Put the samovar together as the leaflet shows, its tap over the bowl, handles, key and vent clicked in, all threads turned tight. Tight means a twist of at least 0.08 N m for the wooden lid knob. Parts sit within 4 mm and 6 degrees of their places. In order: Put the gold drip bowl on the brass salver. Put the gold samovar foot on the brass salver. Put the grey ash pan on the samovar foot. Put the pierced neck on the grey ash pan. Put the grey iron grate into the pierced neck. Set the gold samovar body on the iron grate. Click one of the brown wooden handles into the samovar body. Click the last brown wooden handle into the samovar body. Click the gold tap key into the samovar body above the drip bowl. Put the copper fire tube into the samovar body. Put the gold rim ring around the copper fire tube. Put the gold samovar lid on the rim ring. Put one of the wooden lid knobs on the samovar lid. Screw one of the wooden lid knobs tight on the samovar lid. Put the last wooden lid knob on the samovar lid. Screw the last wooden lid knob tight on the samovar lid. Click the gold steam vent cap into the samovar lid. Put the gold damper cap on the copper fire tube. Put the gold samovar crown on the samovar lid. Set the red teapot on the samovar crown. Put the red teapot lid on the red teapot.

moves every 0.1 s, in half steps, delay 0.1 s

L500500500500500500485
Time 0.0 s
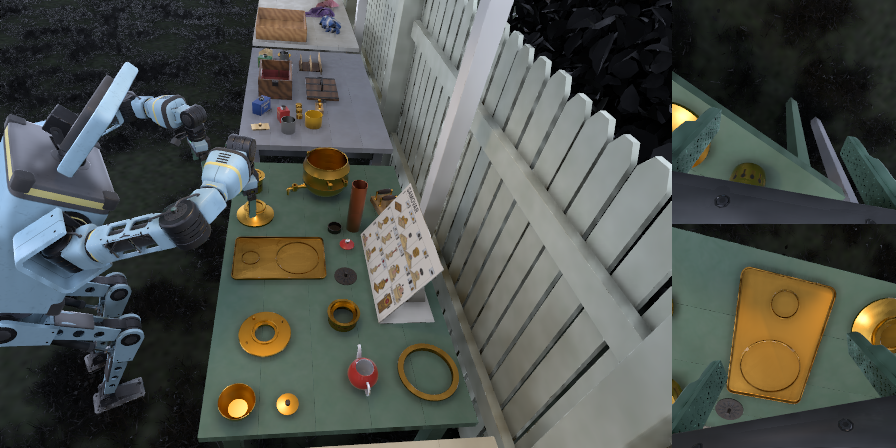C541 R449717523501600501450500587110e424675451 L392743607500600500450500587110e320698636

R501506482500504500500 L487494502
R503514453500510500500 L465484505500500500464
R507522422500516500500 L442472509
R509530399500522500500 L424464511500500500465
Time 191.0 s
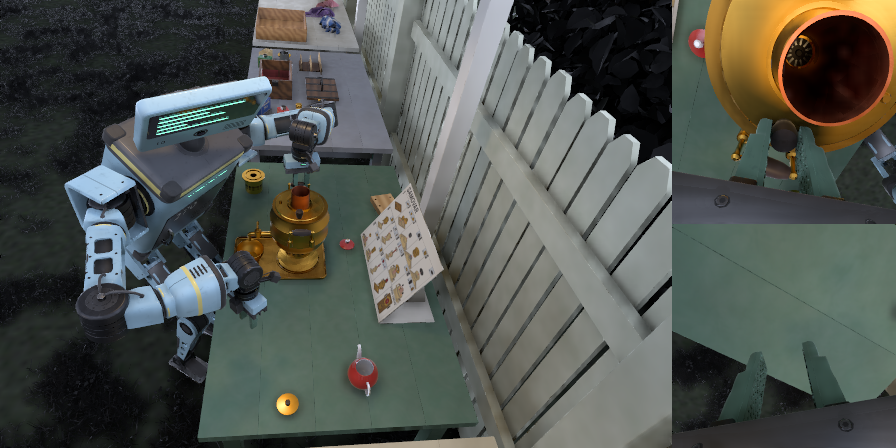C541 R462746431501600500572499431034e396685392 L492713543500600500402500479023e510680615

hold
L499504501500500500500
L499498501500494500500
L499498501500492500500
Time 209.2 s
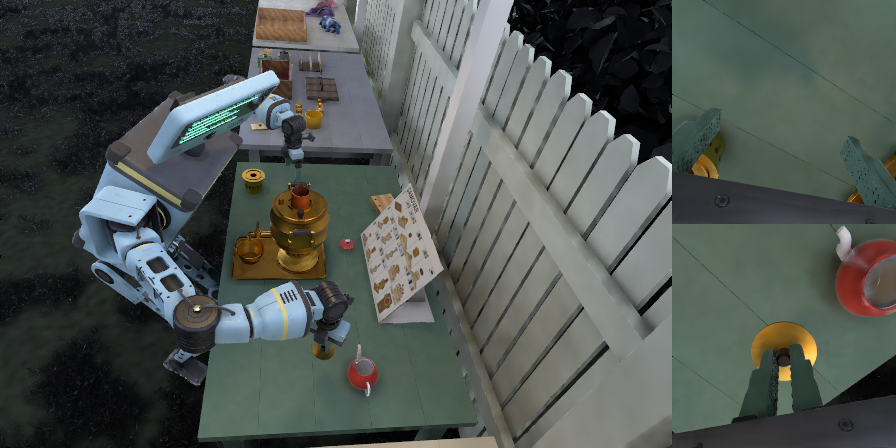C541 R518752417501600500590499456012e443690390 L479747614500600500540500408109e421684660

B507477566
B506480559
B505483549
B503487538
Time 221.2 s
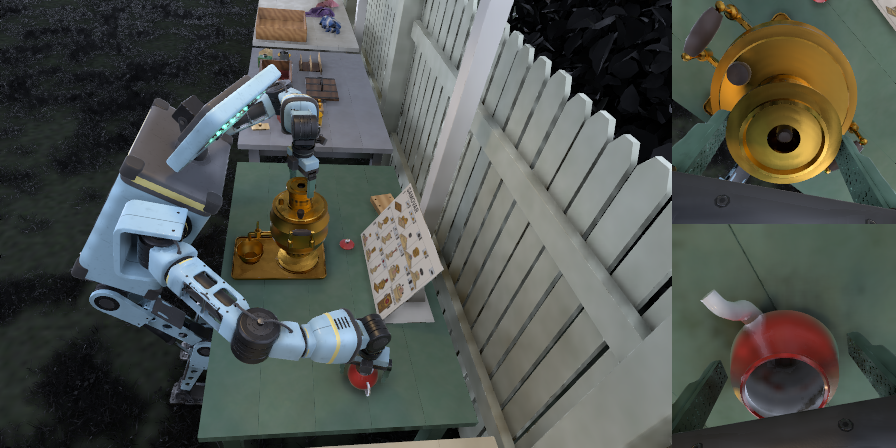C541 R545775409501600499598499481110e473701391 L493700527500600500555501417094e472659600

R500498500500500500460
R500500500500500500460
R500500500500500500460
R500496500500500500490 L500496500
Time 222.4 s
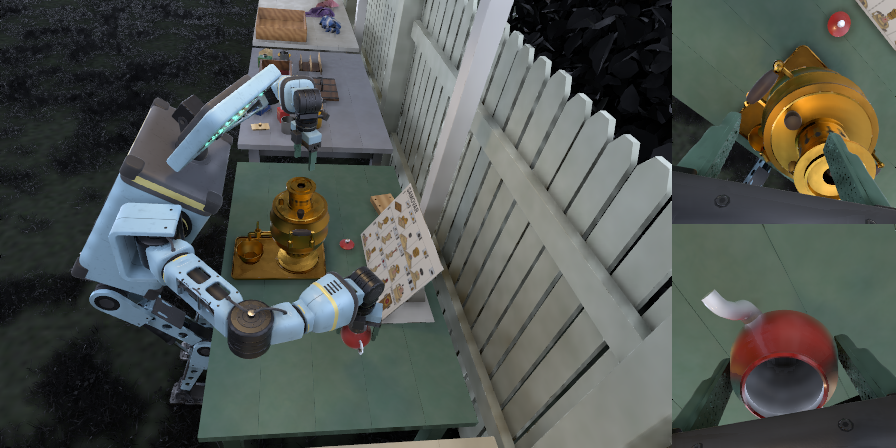C541 R538749425501600499598499481089e471689387 L494691550500600500555500417076e462658617

R459424593 L505538614501500501500e443538570
R461424592 L505540614500500500479e440540564
R461424592500502500500 L505542614e437538559
R461426592 L504544610501500499489
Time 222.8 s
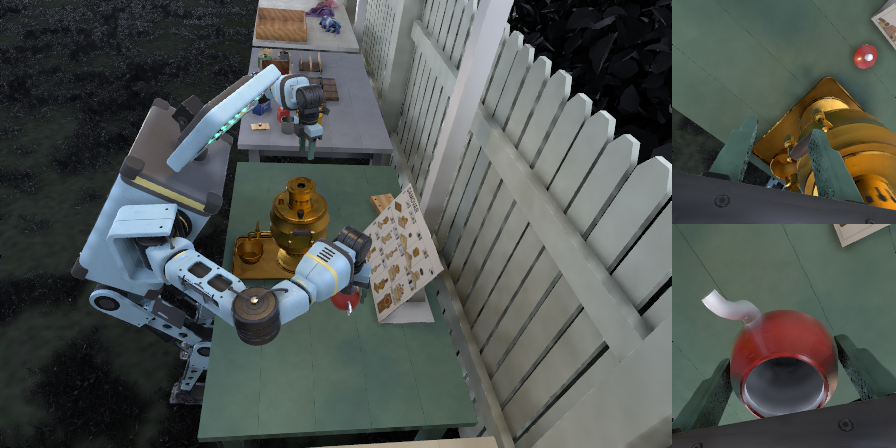C541 R528731448501600500598499479089e474682391 L495701579499600500555500417041e448666634

R461424592501502501500 L505556603
R460426589 L506570593
R460426589500502500500 L504582575
R460426589e522450562 L502590554
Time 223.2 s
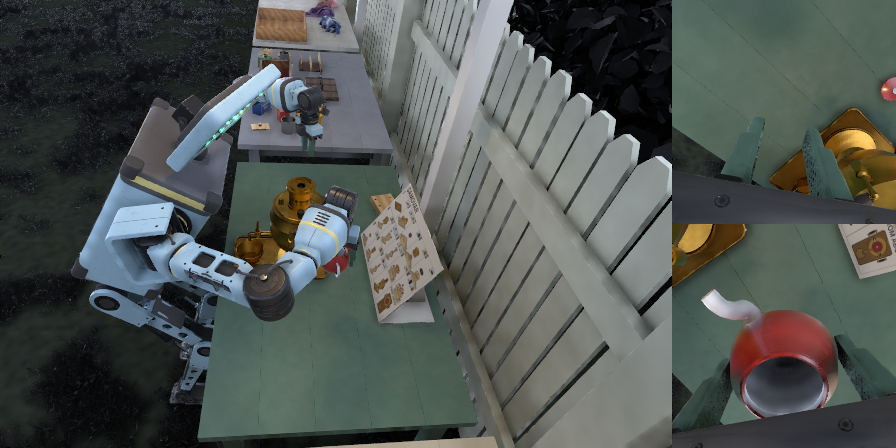C541 R520714468501600500597499477089e480674401 L496714600500600500555500417036e436675643

R459424590500502500500 L500578530
R459424590e511436570 L500556511
R459426590501502501500e504430575 L500528500500500500500
R462424590e500436579 L500508500
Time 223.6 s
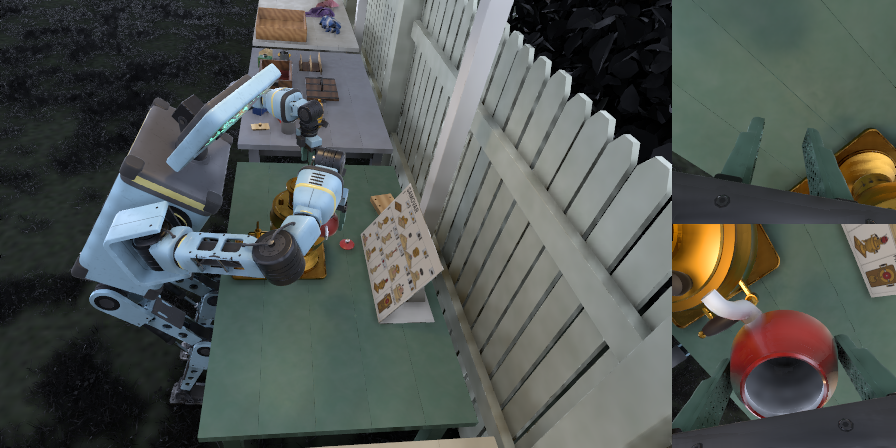C541 R511698488501600500597499476089e484662416 L497730606499600500555500417036e431682646

R462424590500502500500 L500500500
R459426590500502500500
R458432592500504500500
R459442593
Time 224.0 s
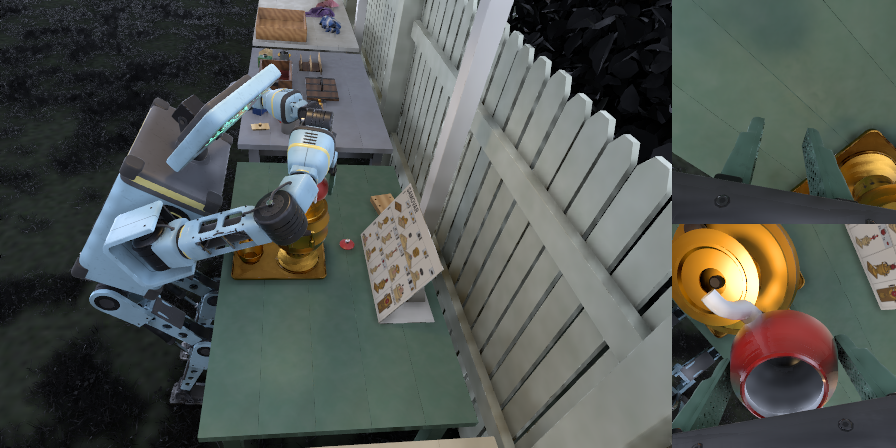C541 R502681508500600500596500474089e484650434 L497730606499600500555500417036e431682646

R460480589
R464522579
R480546547
R493548516
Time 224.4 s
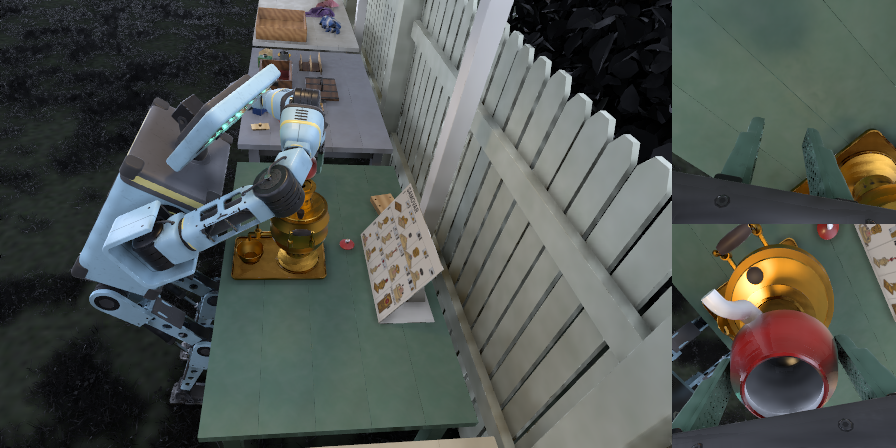C541 R494680527500600500596500473089e481645453 L496730606500600500555500417036e431682646

R500530500
hold
hold
R499498501
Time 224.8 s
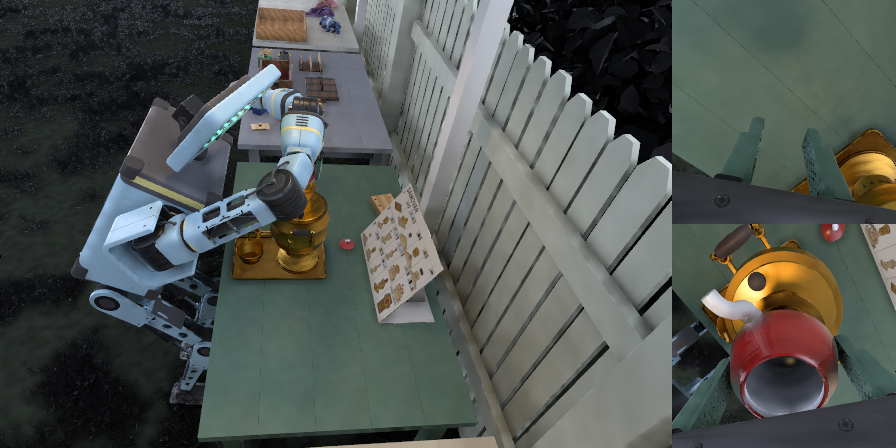C541 R494686527500600500596500473089e483649453 L497730606500600500555500417036e431682646

hold
hold
R500510500501502499500
R500522500503502500500e503502491
R500524497e504506493
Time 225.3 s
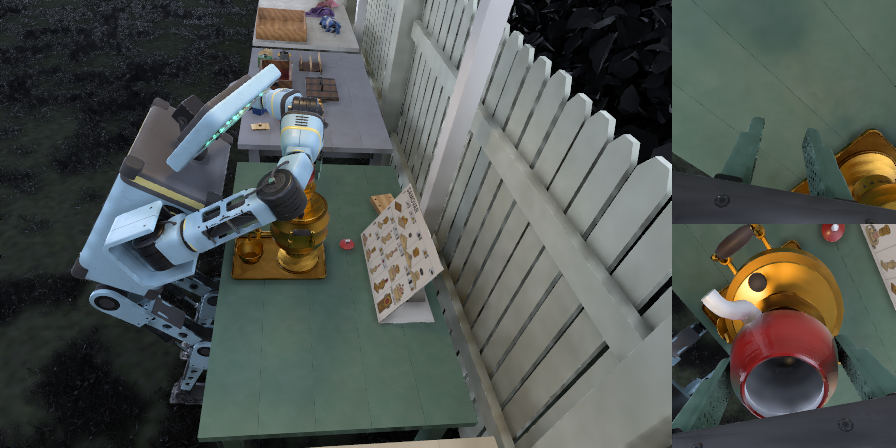C541 R494686527501600501596500472089e483649453 L496730606500600500555500417036e431682646

R500516500
R500508500
hold
hold
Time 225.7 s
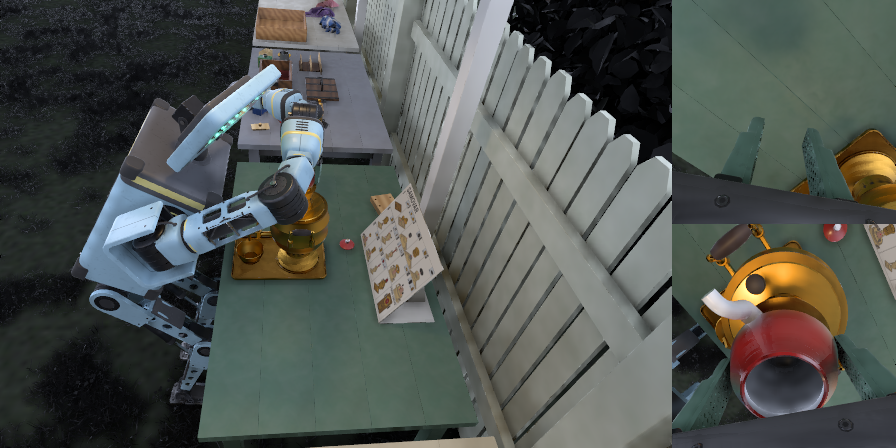C541 R494690527500600502596500472089e483650452 L497730606499600500555500417036e431682646

R500502500500500500511
hold
R500502500
hold
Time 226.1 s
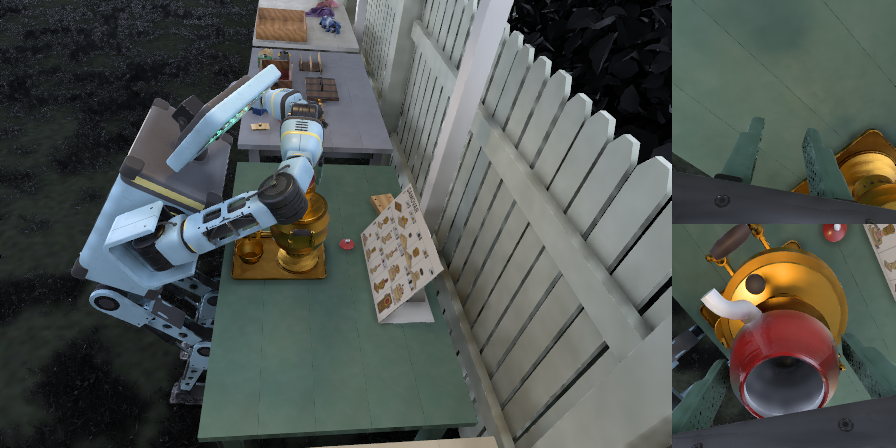C541 R494690527501600501596500472100e484650452 L496730606500600500555500417036e431682646

R500484500 L508508488499496501500
R500456500 L524520468497486506500e536496485
R501430493 L542532446495478509500e564498470
R505412480 L556542429492472509500e576508459
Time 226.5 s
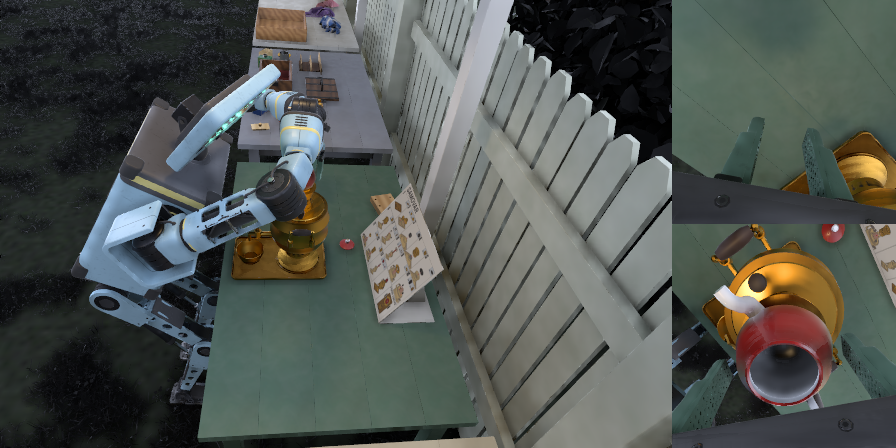C541 R493684527501600502596500472100e483648452 L500733601497600498561501421036e434682645

R511430453 L562550419490468510500e582518451
R519470419 L565552416489466509500e579520445
R523510393 L566554414488464510500e577524438
R523530390 L568550413488464507500
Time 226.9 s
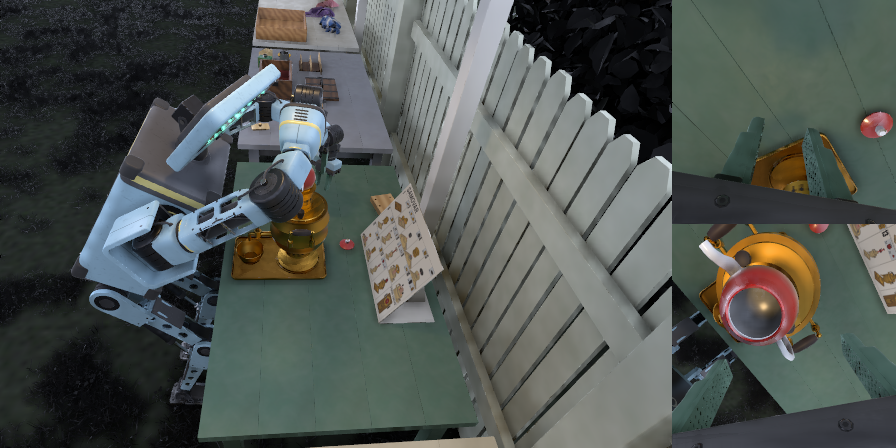C541 R496673517501600502596500472100e480643445 L512742586491599491576501435036e452685634

R522542395 L566550414486466506500
R522544397 L568550416486466506500
R522544397 L567550417486466506500
R522546395e483536407 L565548419486466503500e544532426
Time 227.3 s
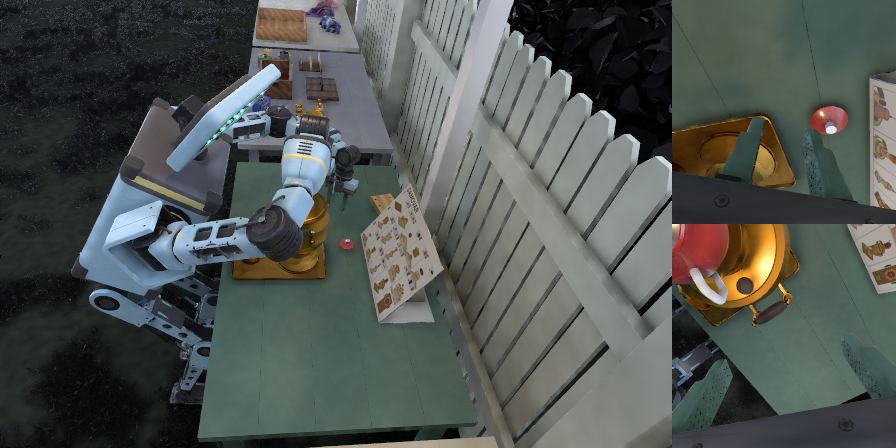C541 R501682491501600502596500472100e481650422 L528755565489597477592501461036e466692619

R521544396e476534412 L557542430487470502500e533526435
R521540402e473534423 L542530449492480500500
R517536417 L525518471496488499500
R514526442 L511506488
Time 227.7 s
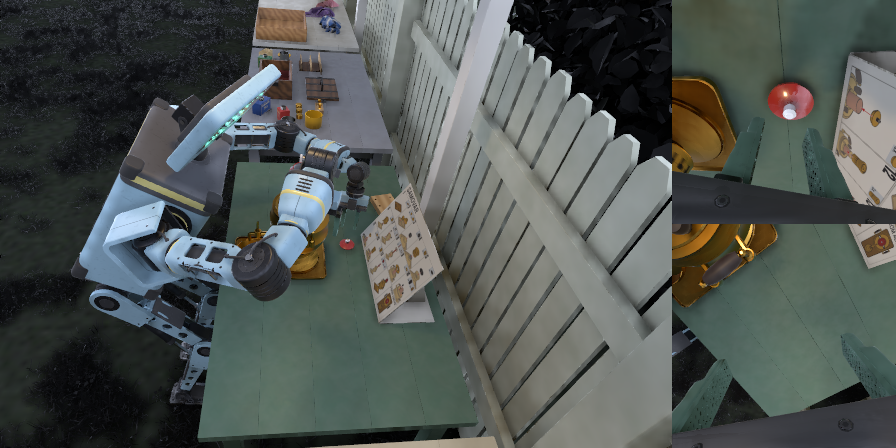C541 R506692468501600502596500472100e476659402 L539763551492594468598501479036e475698604

R507516466497500500500 L503500500499498499500
R504506484
hold
hold
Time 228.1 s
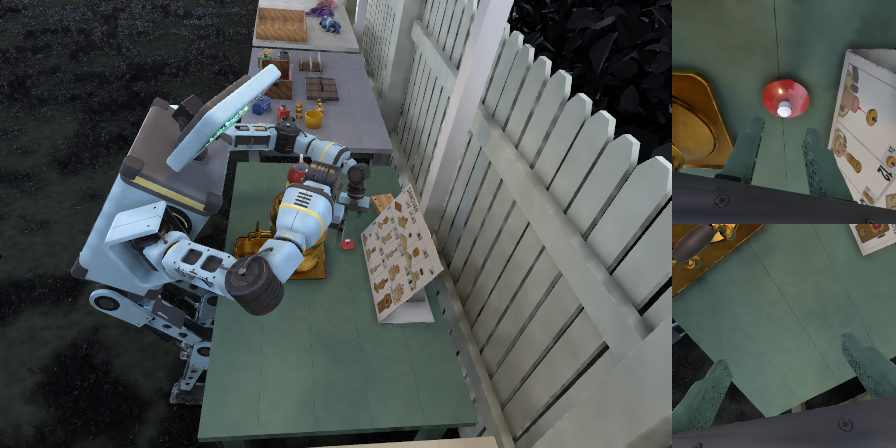C541 R507695461501600501596500472100e474662396 L540763551493594467598500480036e475699603

hold
L498520490
L497540480
L497548480
L498544487
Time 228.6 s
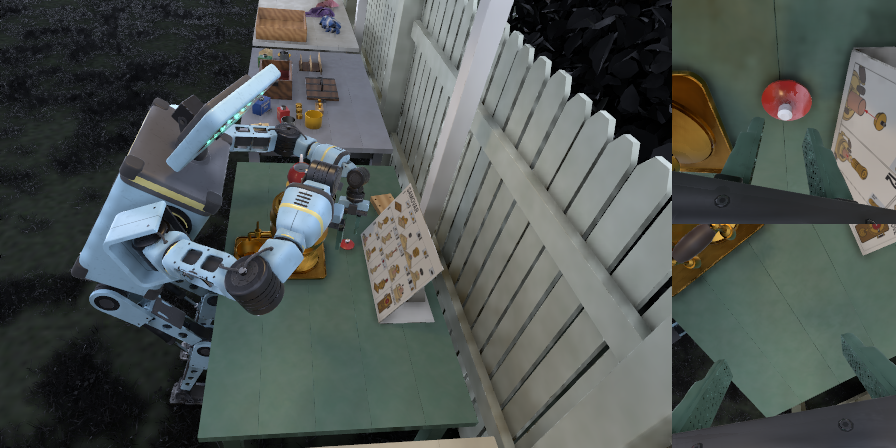C541 R507694461501600500596500472100e474662396 L539768548493594467598500480036e475701601

L498536493
L500528497
L500514500
hold
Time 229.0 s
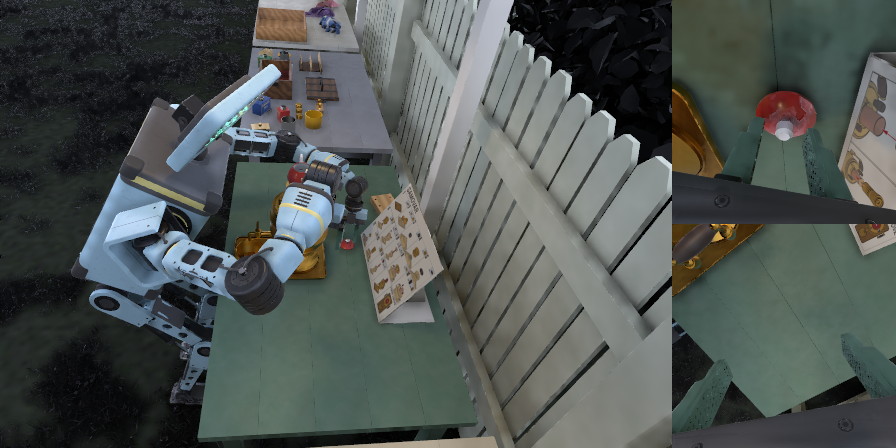C541 R507694461501600500596500472100e474662396 L539776546493594467598500480036e475706598

L500500500
hold
L500500500500500500464
hold
hold
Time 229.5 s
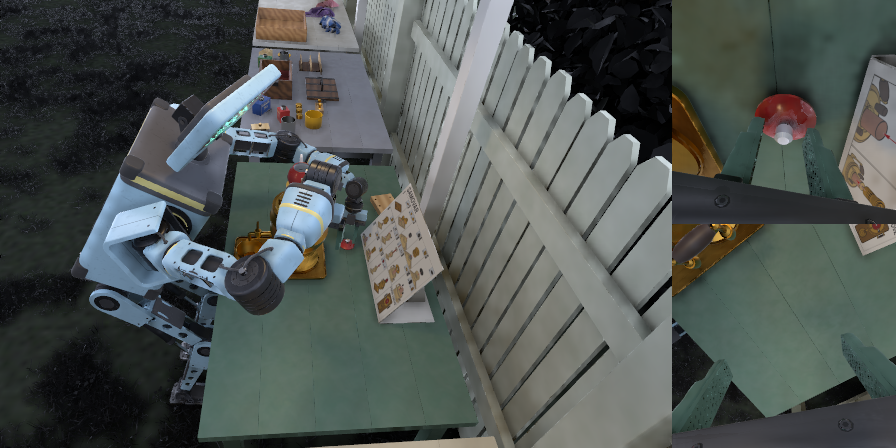C541 R507694461501600500596500472100e474662396 L539776546493594467598500480031e475706598

hold
L500496500
L500470500
L500436500e501464517
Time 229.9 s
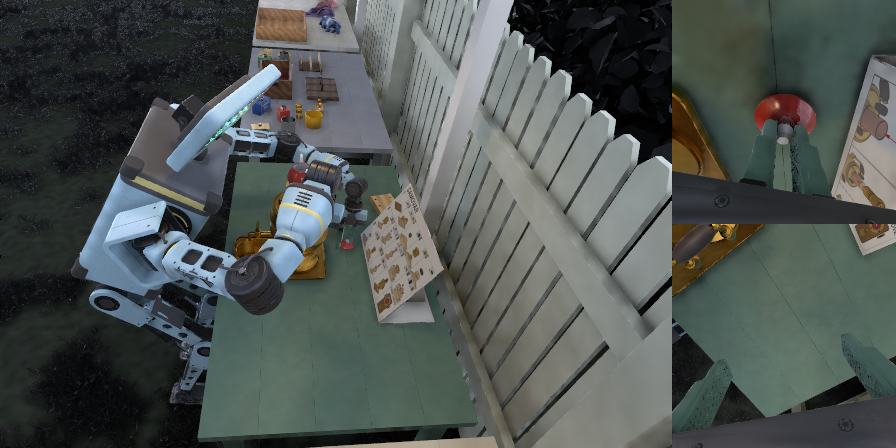C541 R507694461501600500596500472100e474662396 L539776546493594467598500480014e475706598

L500406500e502446521
L497390500e501444520
L496380499e501440517
L494378497e500440511
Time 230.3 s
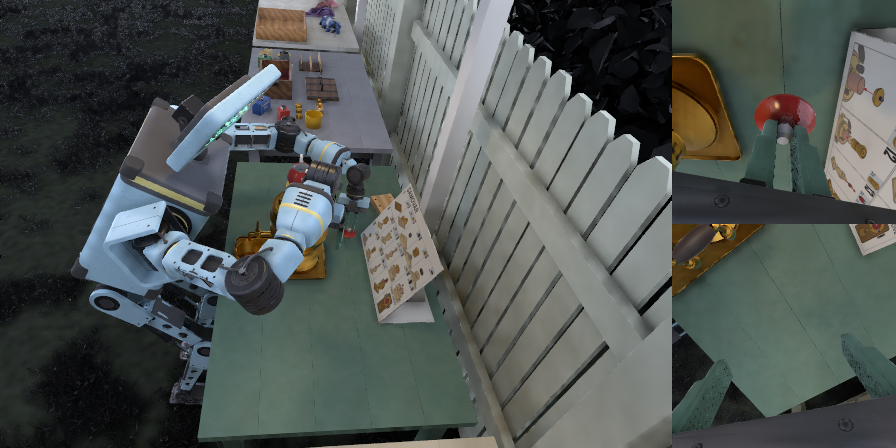C541 R507694461501600500596500472100e474662396 L539757546494594467598500480014e475696603

L491380495e499442507
L489380495e499442504
L486378495e500442500
L484380493e498444496
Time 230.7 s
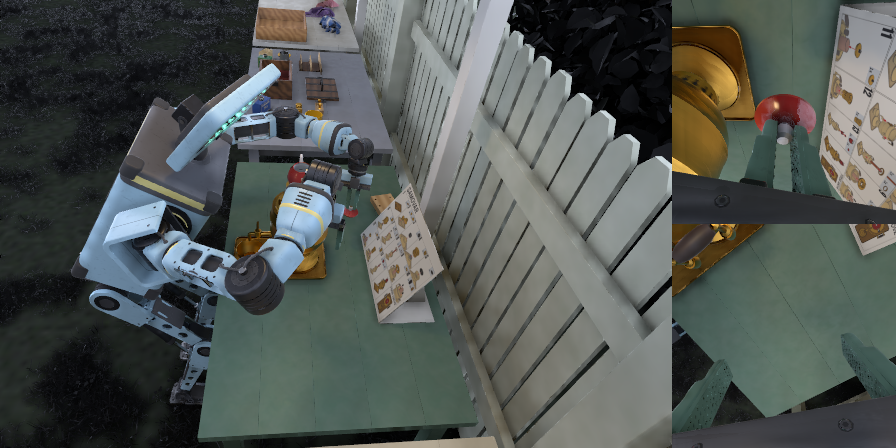C541 R507694461501600500596500472100e474662396 L537734546493594467598500480014e475683605

L480382489e496442493
L474384487e493440493
L466386484500506500500e493442490
L458390483500512500500
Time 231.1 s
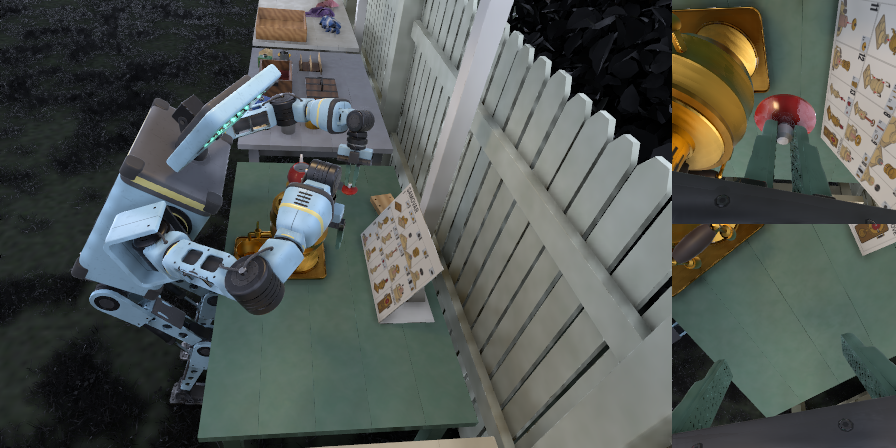C541 R507694462501600500596500472100e474662396 L533707544493594467598500481014e474670604

L447394478499518501500
L435402472500522503500
L427408467501522501500e488454486
L421414464500520500500e484452491
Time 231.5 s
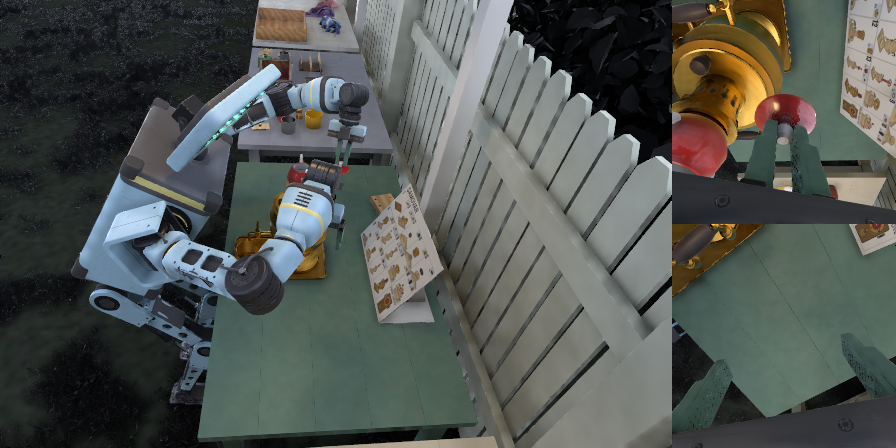C541 R507694461500600500596500472100e474662396 L523684540490594468596500471014e472660602

L417420466500526500500e485454486
L414430466499530501500
L417468463499522501500
L428510468
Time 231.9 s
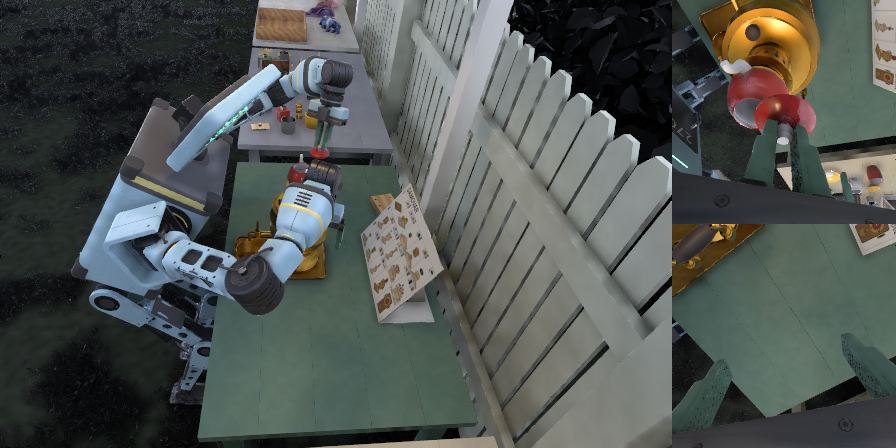C541 R507694461501600500596500472100e474662396 L503663531483594471587500451014e469650599

L454536482e495514526
L484546493
L499532499
hold
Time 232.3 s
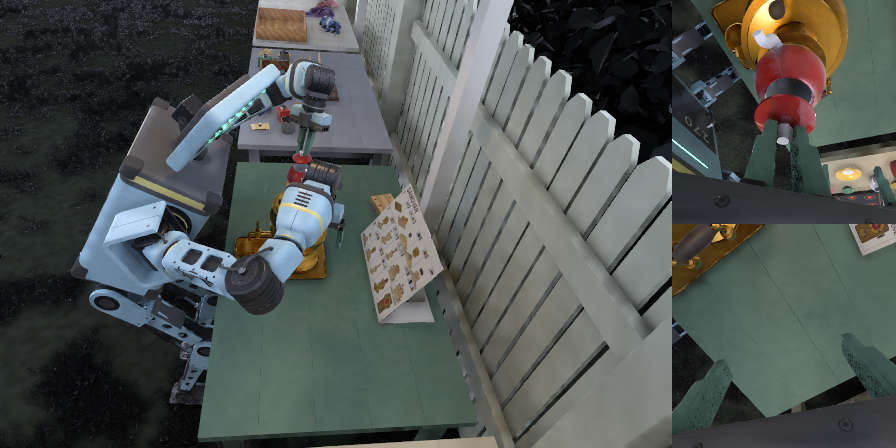C541 R507694462501600501596500472100e474662396 L492669527482594471585500448014e468652603

hold
hold
L501514501
L503526500
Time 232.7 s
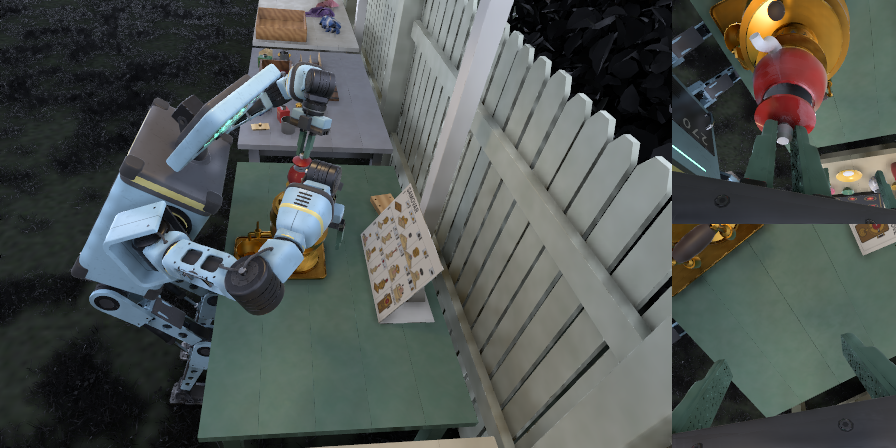C541 R507694461501600500596500472100e474662396 L492670527482594471585501448014e468653603

L501528501
L500520500
L500510500
L500504500
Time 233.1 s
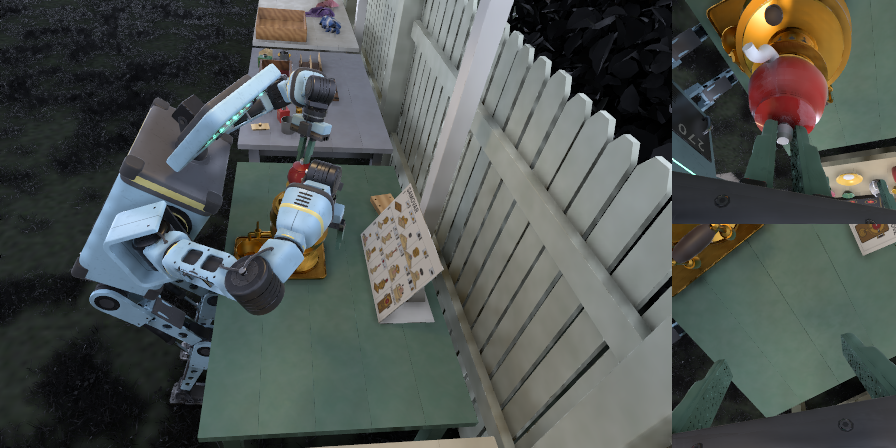C541 R507694461501600500596500472100e474662396 L493675527482594471585501448014e469656605

hold
hold
L500500500500500500512
hold
hold
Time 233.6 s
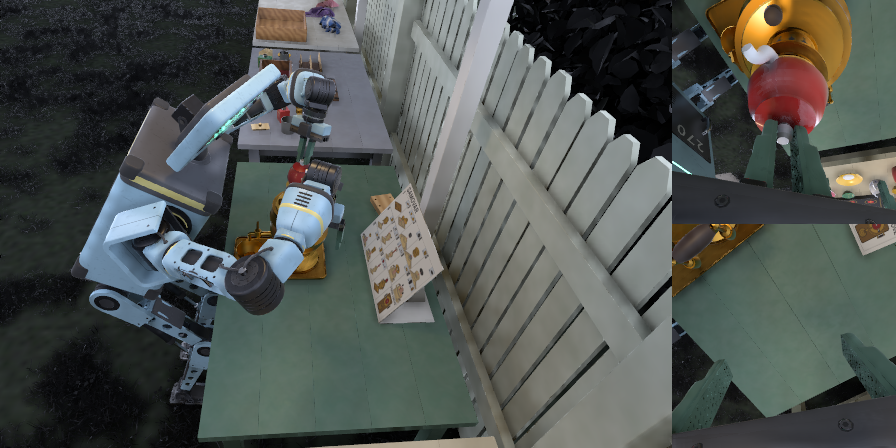C541 R507694461501600500596500472100e474662396 L493676527482594471585500448015e469656605

hold
L499484501
L500452506e493474490
L491444533500500500507e482474511
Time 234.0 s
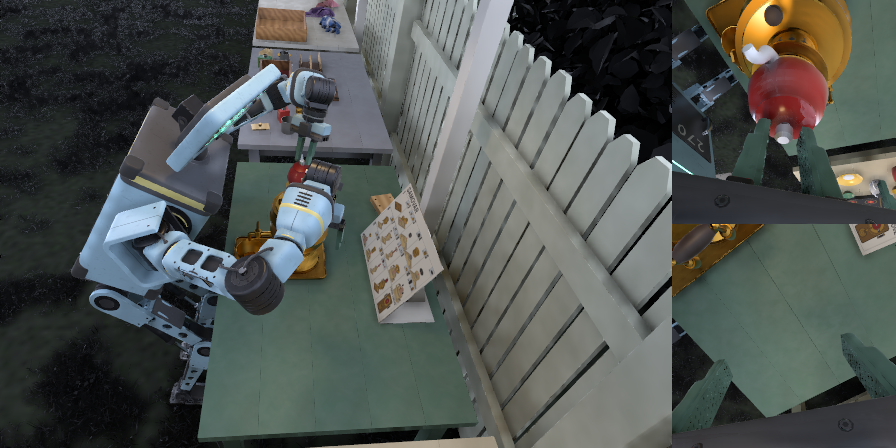C541 R507694461501600500596500472100e474662396 L493674527482594471585500448026e469656605

L480468577e468496552
L474502610500500500515e456518582
L473530617e449536592
L471544616500500500510e444548592
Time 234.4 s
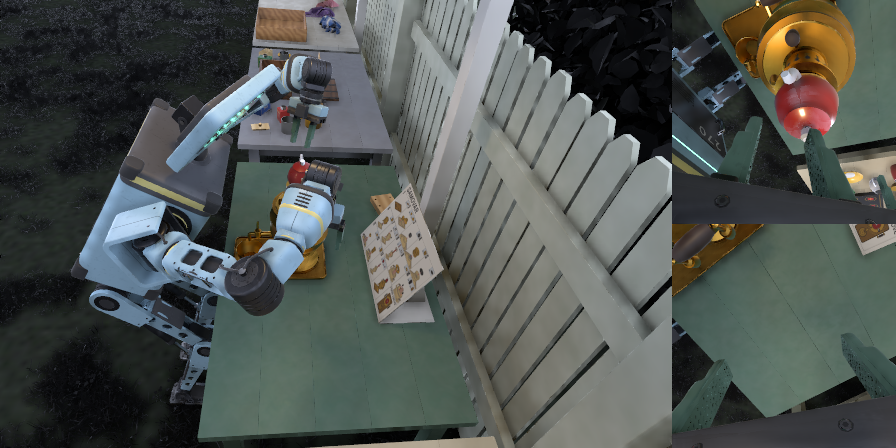C541 R507694461501600501596500472100e474662396 L490667538482594471585500448040e462654614

L471550613e438548584
L471552610501502501509e432546576
L474550607
L476542593501500501505
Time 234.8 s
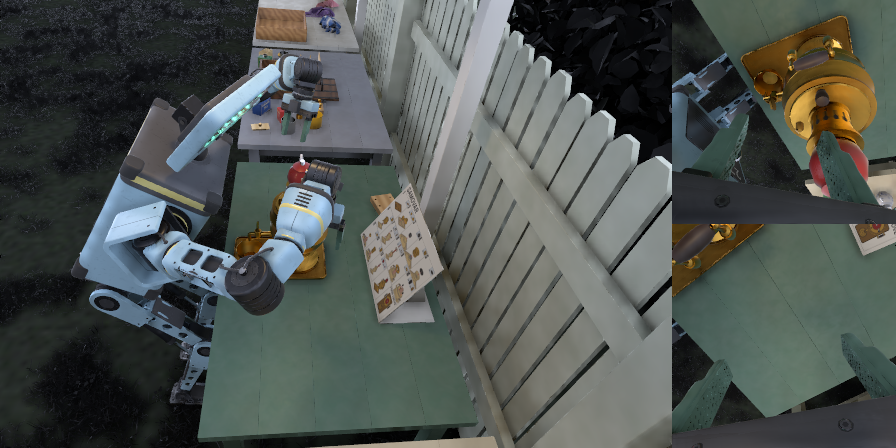C541 R507694461501600501596500472100e474662396 L483678566482594471585500448065e448665633

L482532569
L489520541
L496508516500500500500
hold
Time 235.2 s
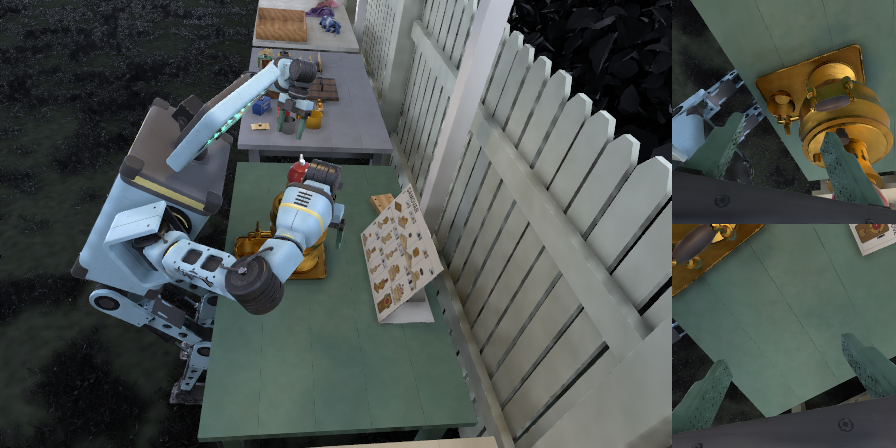C541 R507694462501600501596500472100e474662396 L479685582482594471585500448070e437672642

hold
L500500500
hold
hold
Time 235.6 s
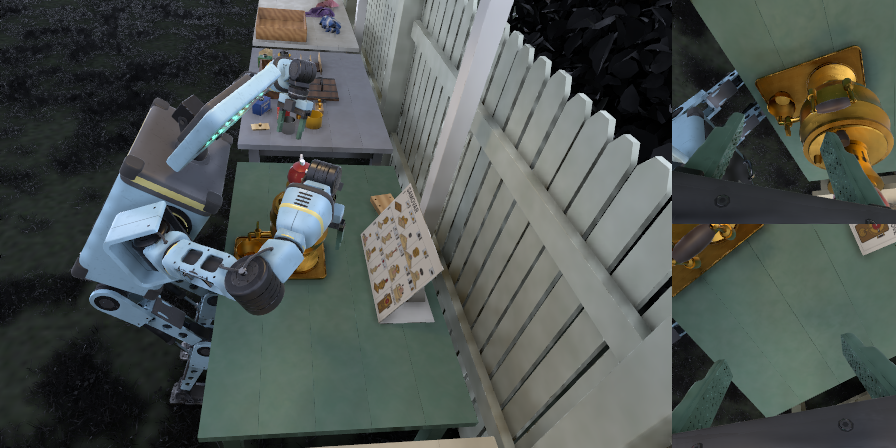C541 R507694461501600500596500472100e474662396 L479685582482594471585500448070e437672642

hold
hold
hold
hold
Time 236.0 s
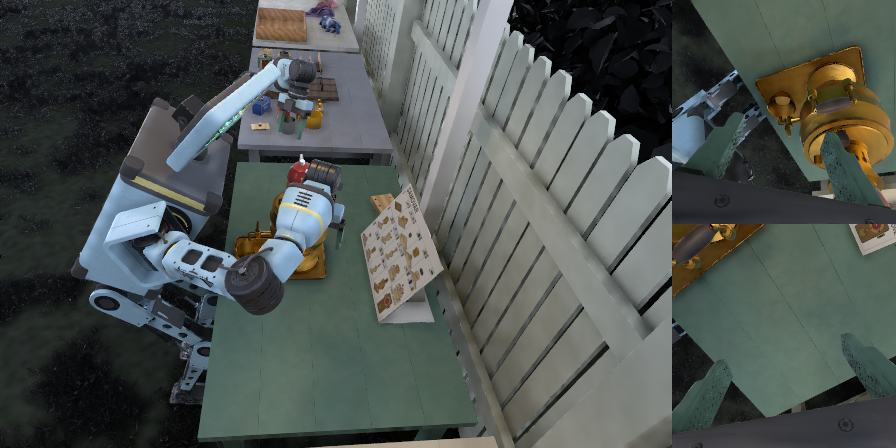C541 R507694461501600500596500472100e474662396 L479685583482594471585500448070e437672642

done
